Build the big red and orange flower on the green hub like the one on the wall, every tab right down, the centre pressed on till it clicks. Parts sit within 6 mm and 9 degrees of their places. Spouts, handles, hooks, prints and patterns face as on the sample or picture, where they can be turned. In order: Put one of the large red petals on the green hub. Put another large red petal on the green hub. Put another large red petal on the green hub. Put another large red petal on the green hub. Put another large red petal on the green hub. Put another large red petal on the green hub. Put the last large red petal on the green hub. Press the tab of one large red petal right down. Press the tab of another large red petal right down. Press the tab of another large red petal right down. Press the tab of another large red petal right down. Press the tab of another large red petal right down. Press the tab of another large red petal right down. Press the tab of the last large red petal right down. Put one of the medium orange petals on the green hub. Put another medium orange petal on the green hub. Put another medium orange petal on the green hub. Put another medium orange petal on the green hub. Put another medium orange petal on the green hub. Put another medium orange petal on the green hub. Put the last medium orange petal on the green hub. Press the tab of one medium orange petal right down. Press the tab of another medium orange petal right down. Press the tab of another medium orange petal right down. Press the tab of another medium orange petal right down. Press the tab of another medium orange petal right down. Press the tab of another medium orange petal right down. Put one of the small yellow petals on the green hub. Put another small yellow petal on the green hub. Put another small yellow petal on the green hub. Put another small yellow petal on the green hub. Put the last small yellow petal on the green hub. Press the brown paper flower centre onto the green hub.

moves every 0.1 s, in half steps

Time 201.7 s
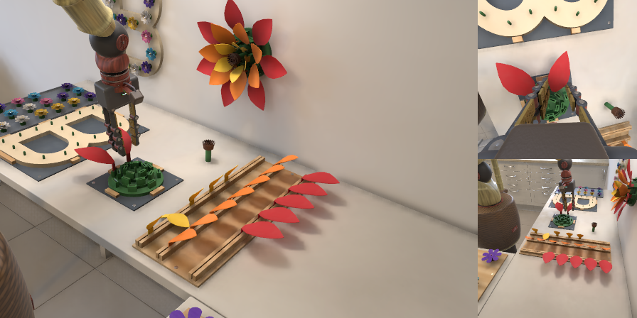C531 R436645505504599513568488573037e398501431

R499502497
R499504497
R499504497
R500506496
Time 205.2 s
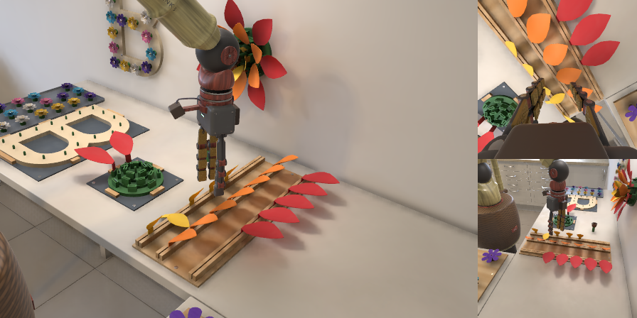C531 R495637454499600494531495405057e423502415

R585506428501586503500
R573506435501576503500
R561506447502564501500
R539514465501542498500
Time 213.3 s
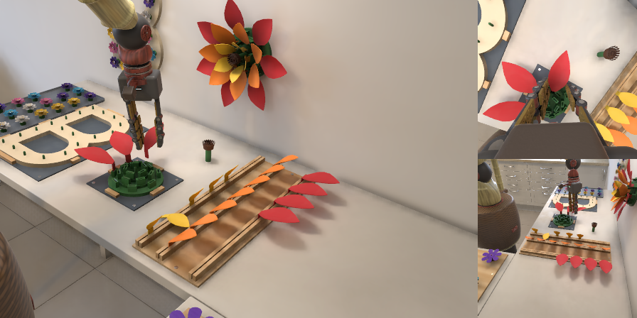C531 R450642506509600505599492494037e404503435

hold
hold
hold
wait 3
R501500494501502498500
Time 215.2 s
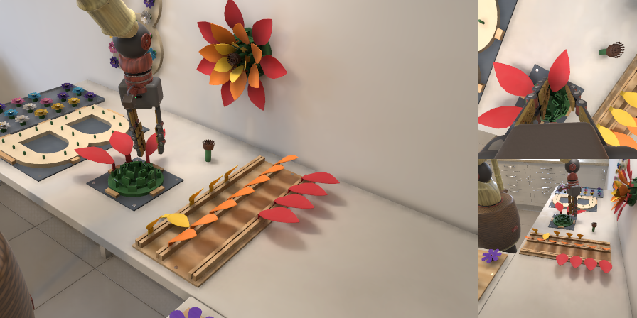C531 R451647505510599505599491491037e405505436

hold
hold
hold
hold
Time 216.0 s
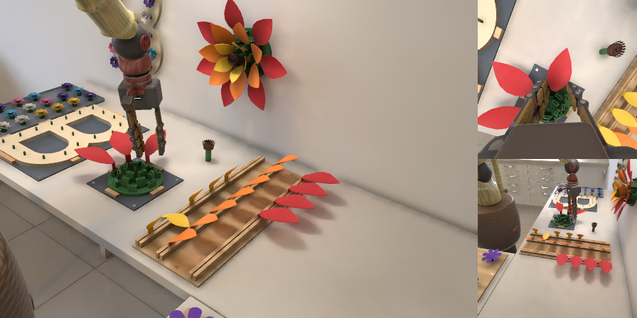C531 R451647505510599505599490491045e405505436

hold
hold
hold
hold
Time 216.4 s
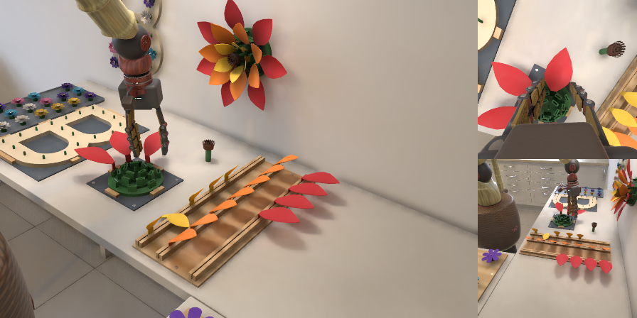C531 R451647505510599505599490491057e405505436

hold
hold
R495478491
R498462481500504500500
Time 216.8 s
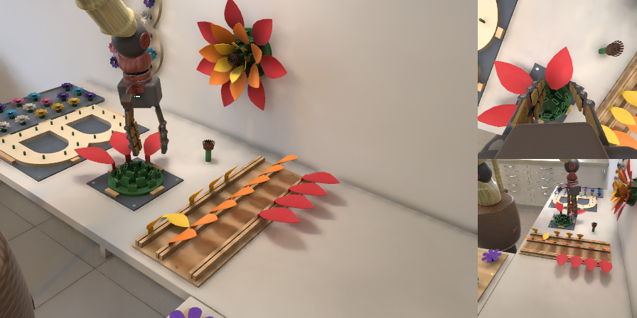C531 R450644504510599505599490491057e404505435

R526460464499524502500
R558468448498544504500
R580474443498554504500
R586478441496558503500
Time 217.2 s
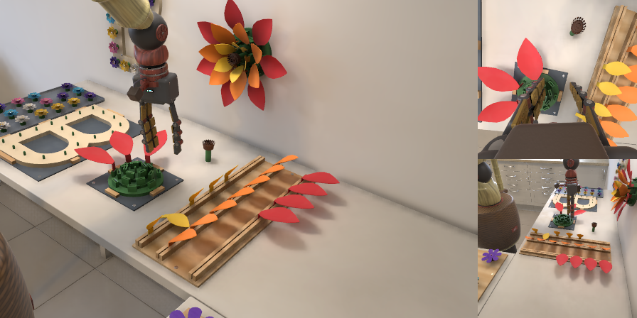C531 R464638493509600501591492459057e407502429

R585484438496562503500
R585486436496562503500
R586490435496562503500
R587494437498562504500
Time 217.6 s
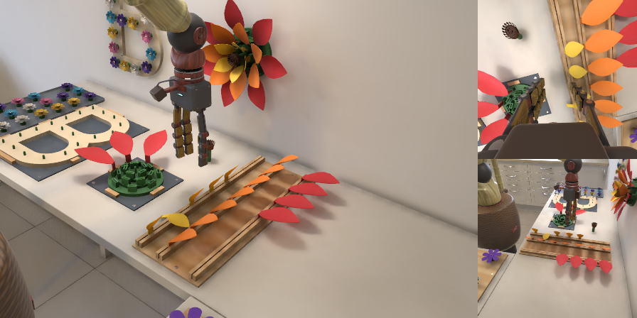C531 R482636480504600495563493422057e417503426

R587498437499562502500
R585498436499560502500
R585500436501560503500
R586500439501560503500
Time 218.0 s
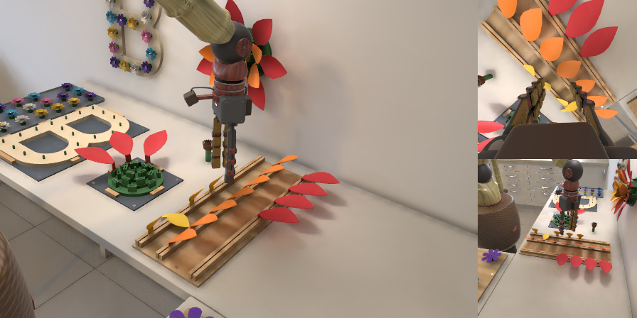C531 R502637467499600495521495402057e428508422

R585504438501560503500
R578506442501556503500
R568506450502550501500
R555508459500540500500
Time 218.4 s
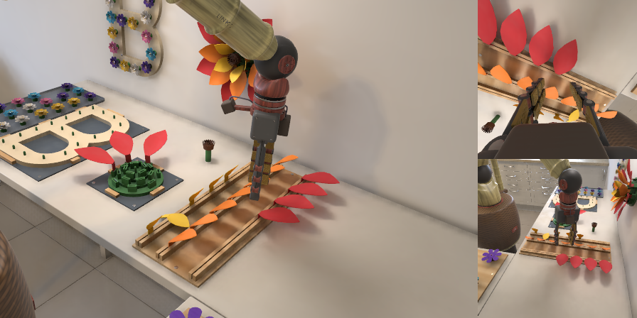C531 R517638457495600497485496401057e440514417

R533514473500526500500
R515518487501512498500
R503512495501504498500
hold
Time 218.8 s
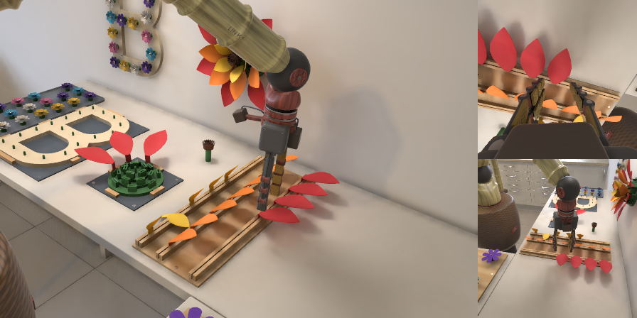C531 R522642453494600498472496404057e444517416

R496498498
hold
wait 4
R497496501
R496496503
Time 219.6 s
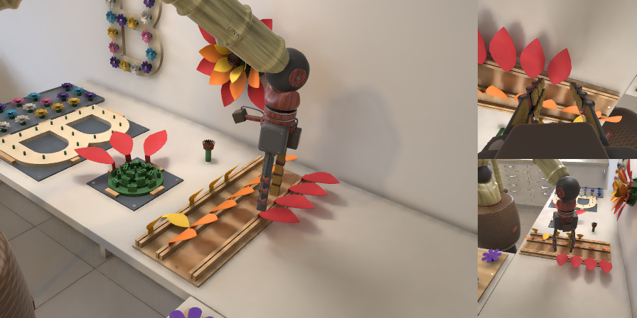C531 R522642453494600498472496404057e444517416

hold
hold
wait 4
R496508498497502501500
R496520498
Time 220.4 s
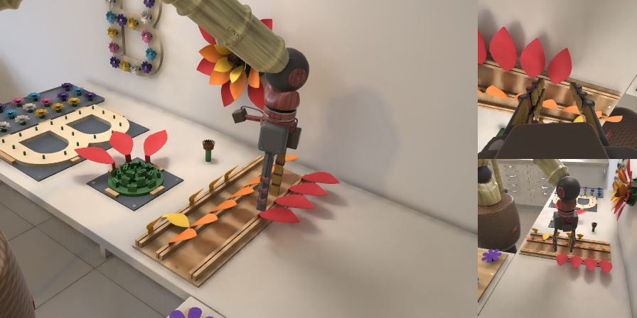C531 R522643453494600497472496404057e445518417

R497528496499502502500
R500526496499502502500
R501522494
R503516495
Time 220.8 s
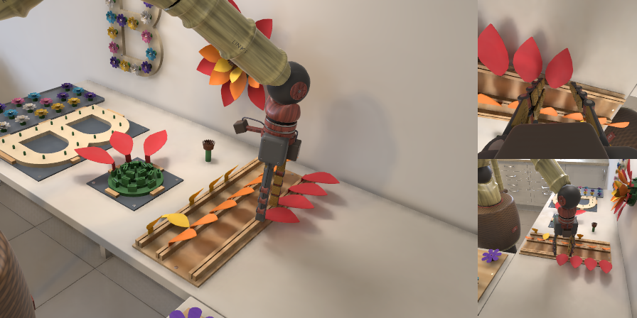C531 R522649452492600496470494405057e448521418

R503506495
hold
hold
hold
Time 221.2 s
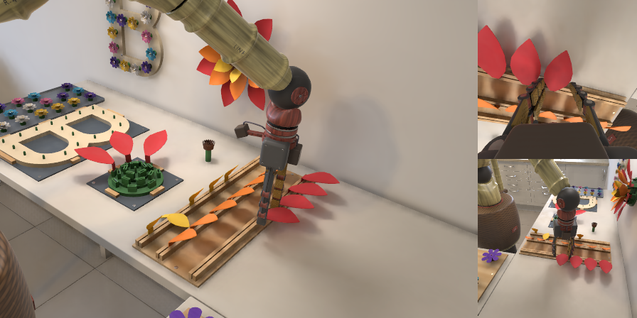C531 R522651451492600496470494405057e448522417

hold
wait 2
R496496500498500499480
hold
R498498499500500500500
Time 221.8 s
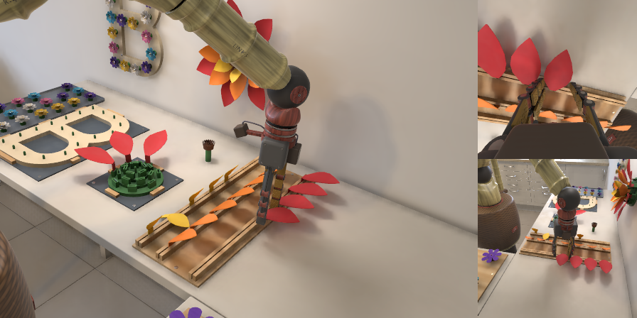C531 R522651452493600496470494405057e448522418

hold
R498496499
hold
hold
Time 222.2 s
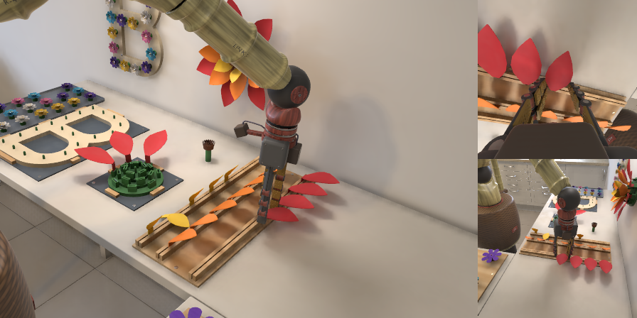C531 R522650452493600496471494405047e448522418

hold
hold
hold
hold
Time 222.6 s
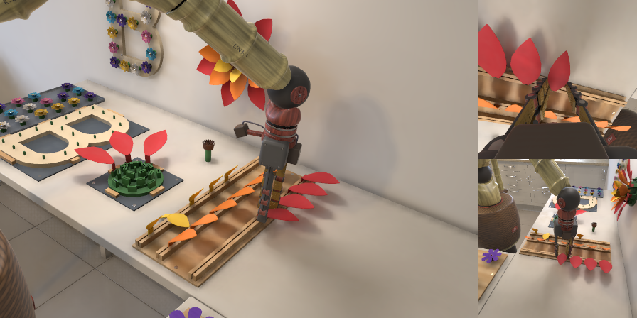C531 R522651452493600496471494405038e448522418

hold
hold
R498476499
R498452499
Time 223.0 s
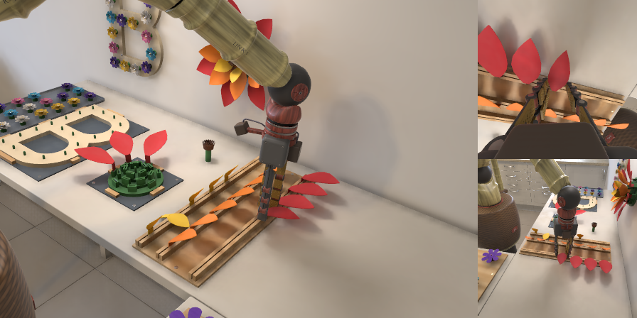C531 R522649451492600496471494405038e448521417

R498422499500500500497
R493408501500500500496
R478402514500492500509
R455414530498482499500
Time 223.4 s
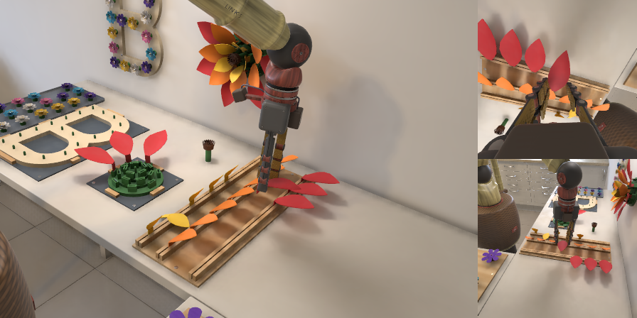C531 R520629453493600496475494403038e441513415

R432444545497472496500
R415470557497466496500
R406488562497464496500
R408494563497462496500
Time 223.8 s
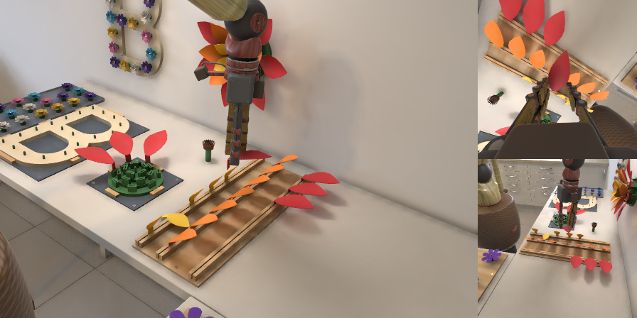C531 R501623466499600492500492400038e428504418

R407498560499462497500
R410498559501462498500
R410498559501462498500
R409496561500462496500
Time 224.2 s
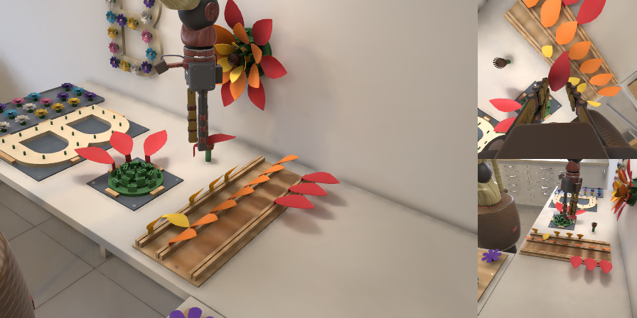C531 R482624479504600492528491405038e416500422

R409498561500462496500
R411504557501464498500
R420520553503466499500
R431540543503470499500
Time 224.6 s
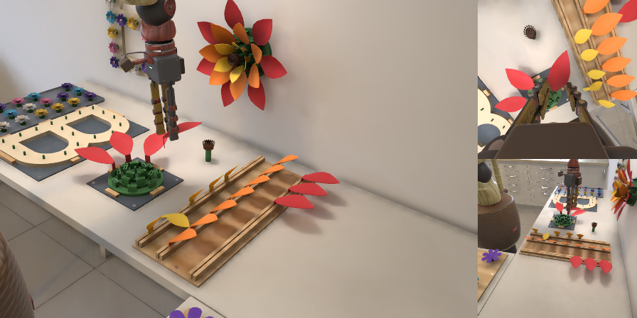C531 R463627492509599493553490416038e406498426

R459556525503482499500
R486564507
R501554498
R503538495
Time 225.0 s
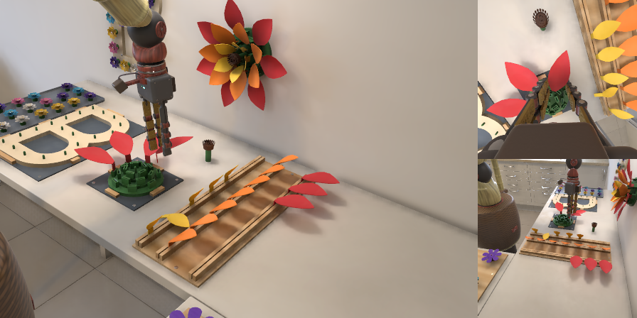C531 R460640495509599494557490418038e407503432

R500518496
hold
hold
hold
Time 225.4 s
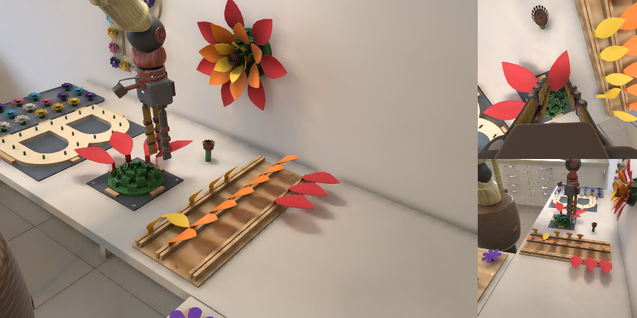C531 R459641494510599495557490418038e407504432

hold
hold
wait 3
R500498496
R503498495
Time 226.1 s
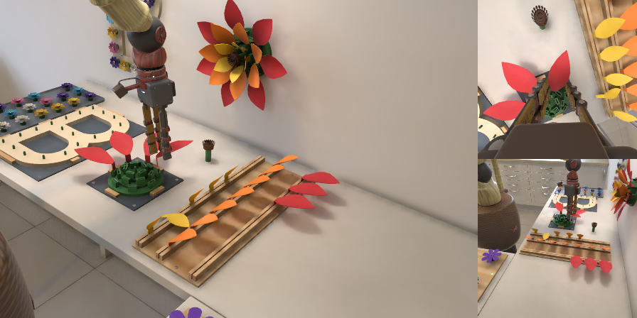C531 R460642494509599495557490418038e407504433

hold
hold
R499496497
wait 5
R500500496498502499500
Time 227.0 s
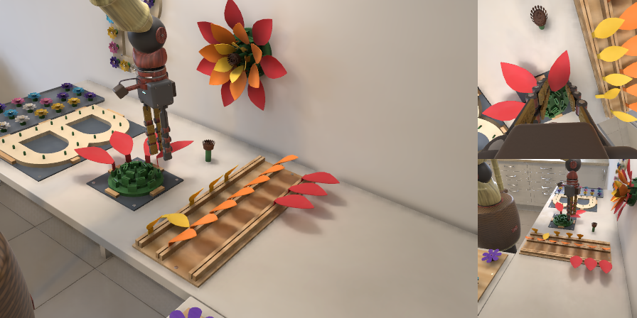C531 R460642494509599495557490418038e408504432

R503504495
R502508496498502499500
R500508496
R499504497
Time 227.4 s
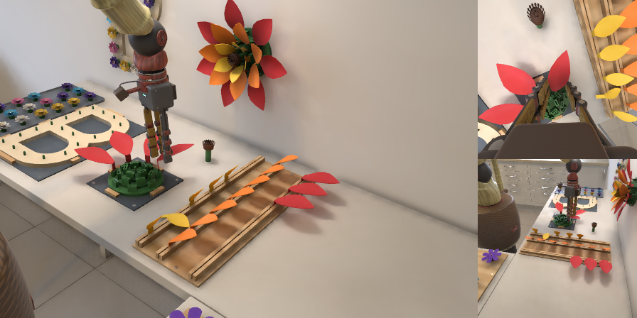C531 R460644494510599493555489417038e408505434

R499502497
R499502497
R499504497
R501504498
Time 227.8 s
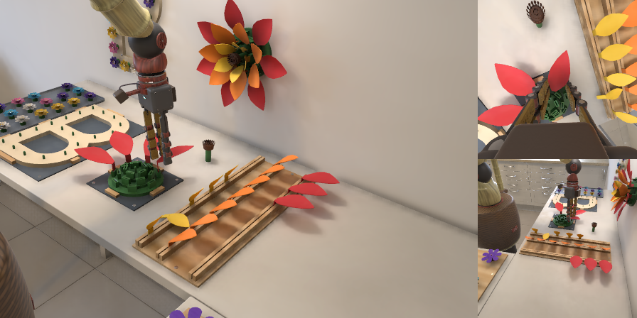C531 R460645494510599493555489417038e408506434

R501504498
R500506496
R498506495
hold
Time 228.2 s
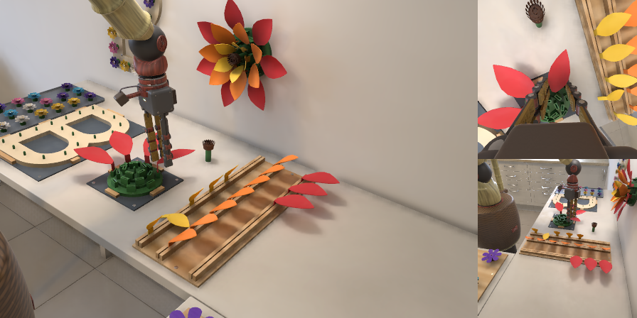C531 R460646494510599493555489417038e409506435

R497500496
hold
hold
hold
R499498497499500502519
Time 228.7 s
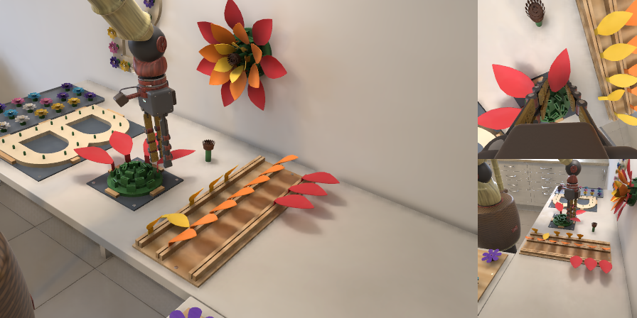C531 R460647494510599493555489417037e409506435

hold
hold
hold
hold
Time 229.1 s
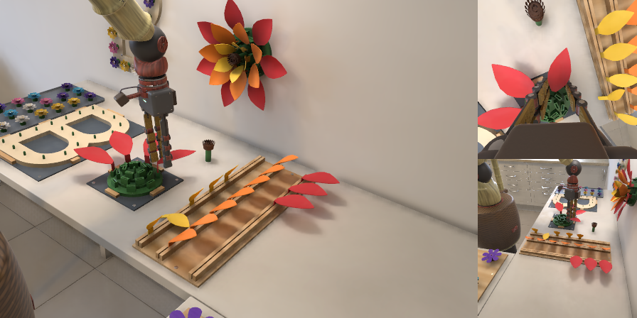C531 R460647494509599492555489418040e409507435

hold
hold
hold
hold
hold
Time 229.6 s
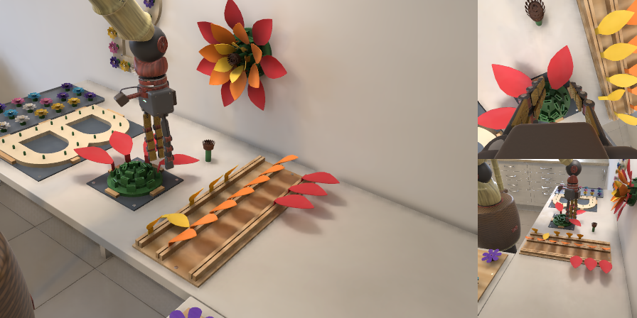C531 R460647494509599493555489418056e409507435

R495478496
R494460493500502500500
R526458482502514501500
R566466469501526503500
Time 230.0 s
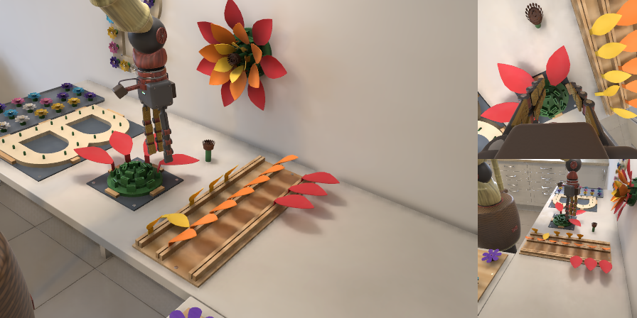C531 R461641492509599493552489415057e408504432

R593474462502532505500
R600480461502534505500
R599484459500534504500
R599486459501534503500
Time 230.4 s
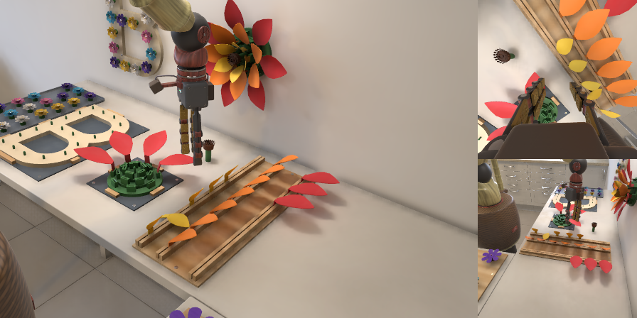C531 R483637485503600492529492405056e420506429

R598492458501534503500
R599496459502536501500
R601498459502536501500
R599500459504534502500
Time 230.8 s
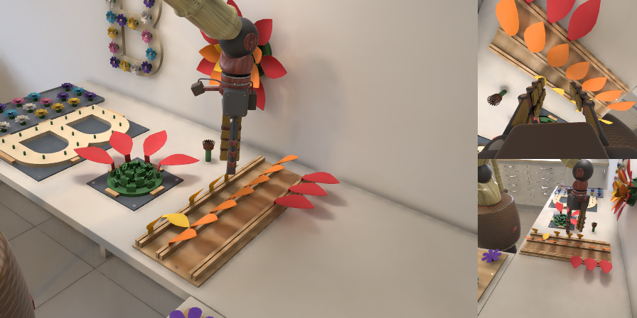C531 R505636476498600493503493400057e433513427

R597504459504532502500
R591506461504532502500
R580506467502528501500
R566508474502524501500
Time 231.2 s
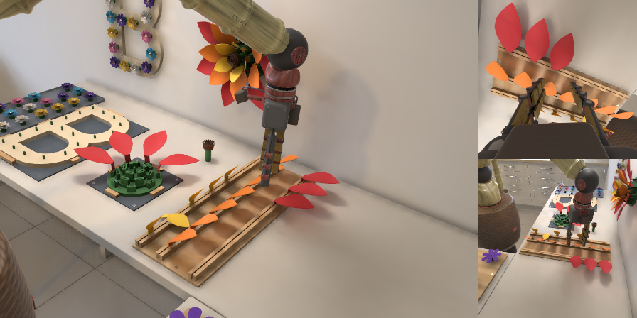C531 R523638469494600496482495402056e446522424

R539514483503516499500
R518518491501508498500
R504512497
R500502500
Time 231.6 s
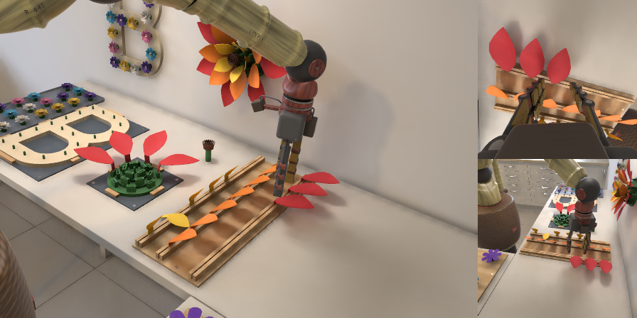C531 R531642466493600498472496404056e451526423

hold
hold
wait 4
R496498500
R495498502
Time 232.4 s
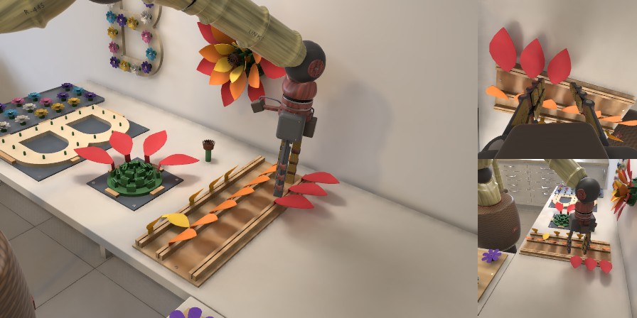C531 R531642466494600497472496404057e451526423

hold
hold
hold
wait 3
R496508498
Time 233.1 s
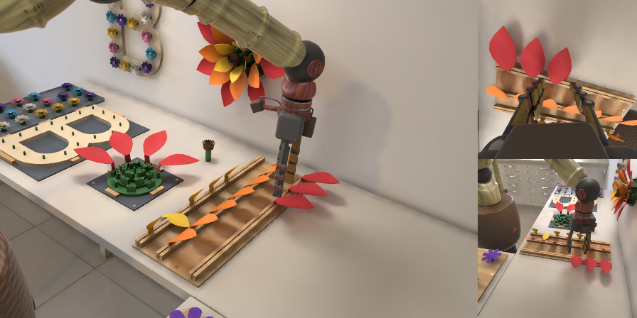C531 R531642466494600497472496404057e451526424

R497520496500502500500
R500526496
R502524496
R503522495
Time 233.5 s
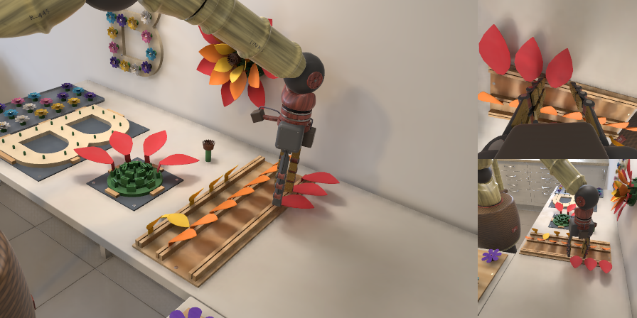C531 R531649465494600497471496404057e453529424

R501516494
R500506496
R499500497
hold
hold
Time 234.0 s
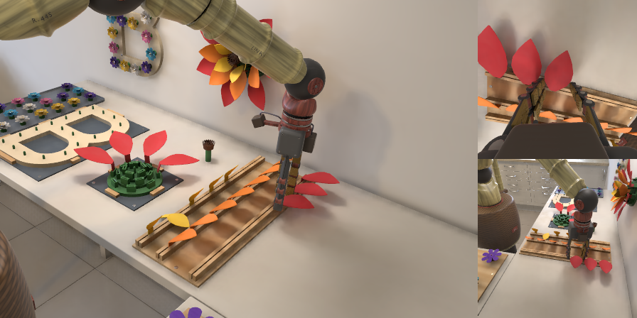C531 R532651465494600497471496404057e454531424

hold
hold
hold
R496496498500500500480
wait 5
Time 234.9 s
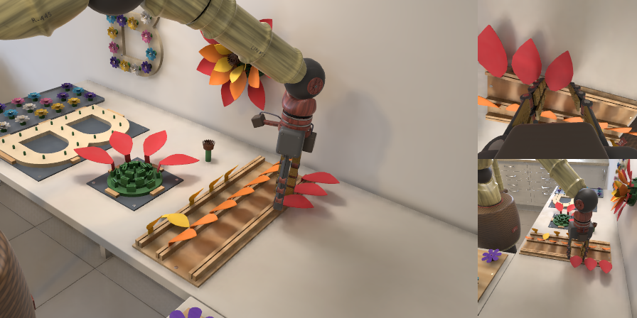C531 R532650465494600498471496404051e453530424

hold
hold
hold
hold
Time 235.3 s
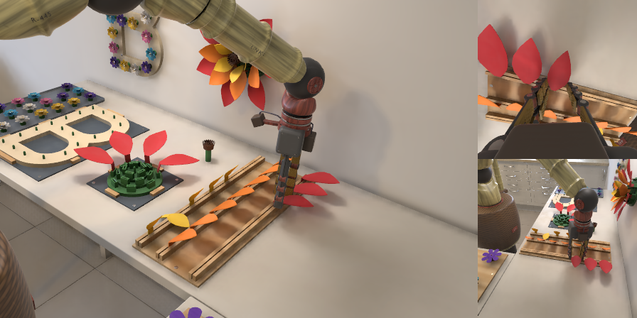C531 R532650465494600498471496404040e453530424

hold
hold
hold
R498476499
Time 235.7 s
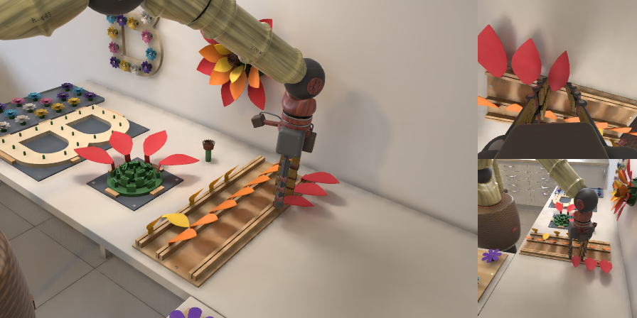C531 R532650465494600498471496404037e453530424

R498452499
R498422499
R494404499
R473400505498500499500
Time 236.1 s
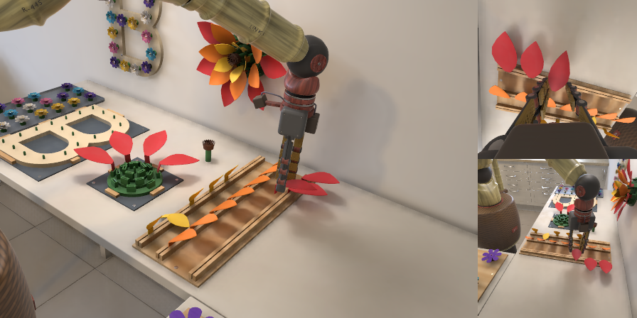C531 R532636464494600498471496404037e450523422

R447414510
R419444517496500498500
R399470521497500496500
R390488523497500496500
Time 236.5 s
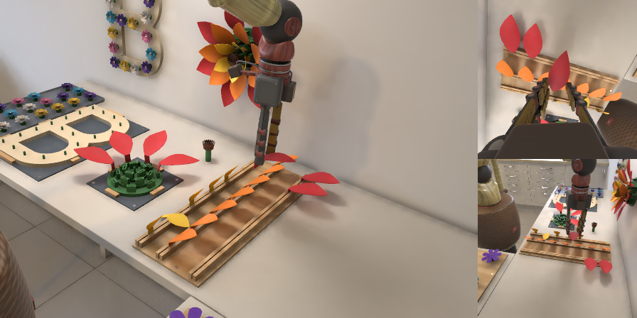C531 R516624468496600496471495404037e436511421

R390492521496500498500
R391498519496500498500
R393498520496500498500
R391496519496500498500
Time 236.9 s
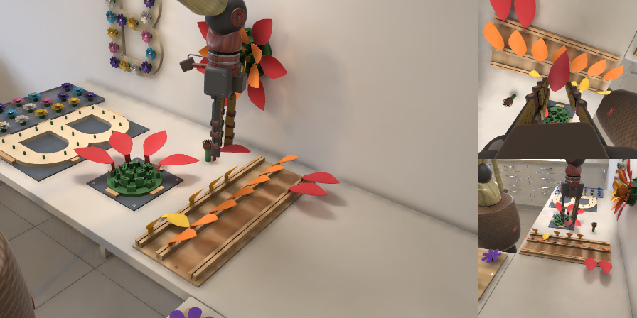C531 R492623473499600493471493405037e421502421

R390498521496500498500
R391498519
R394504518498498499500
R403520518498498499500
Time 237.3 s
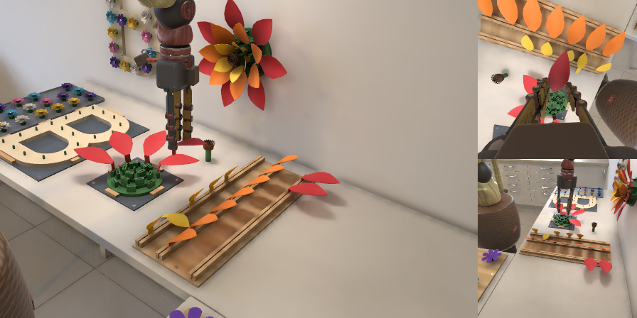C531 R468624477502600491471492405037e407496420

R415540515498500499500
R450556507
R484564501
R501554498
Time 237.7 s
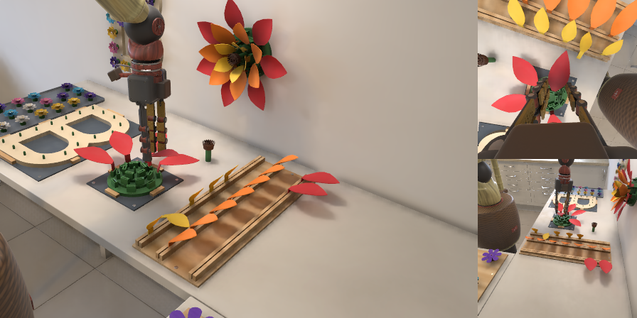C531 R456636480503599489471490405037e405499424

R502536496
R500516496
R497504496
R499498497
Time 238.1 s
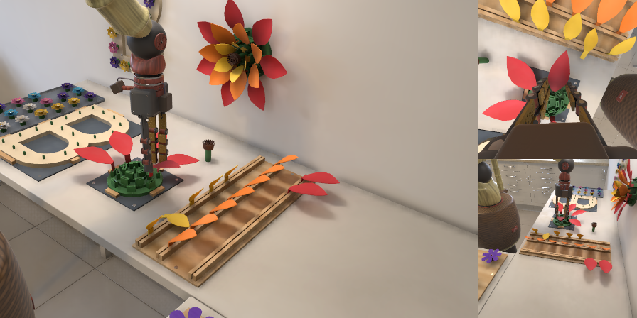C531 R457641480502599490471491405037e407501426

hold
hold
hold
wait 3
R500496496
